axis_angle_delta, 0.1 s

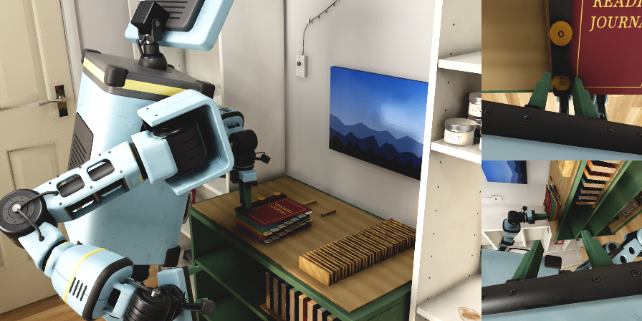R 25 -339 177, 69 65 -32, -3 -42 -91, 60. L 373 170 91, 0 0 -100, -8 -100 0, 33. Base. Camera -281 -1275 817, 38 86 -34, 91 -42 -4

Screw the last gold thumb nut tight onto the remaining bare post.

right position: 0.0 0.0 0.0
left position: 0.0 0.0 -0.1; rotation: 0.00 0.00 1.00 29.0
base: 0.0 0.0 0.0
